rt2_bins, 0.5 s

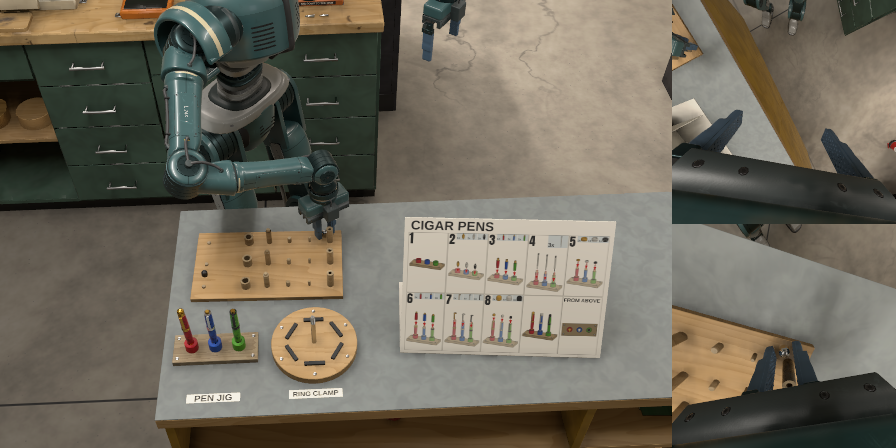R 410 -222 26, 0 0 -100, 40 92 0, 24. L 479 149 375, 0 0 -100, 0 100 0, 110. Base. Camera 1190 -1234 1441, -40 54 -74, 81 58 -1

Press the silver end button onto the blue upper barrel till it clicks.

0 128 128 128 128 128 130 255 128 128 128 128 128 128 0 128 128 128
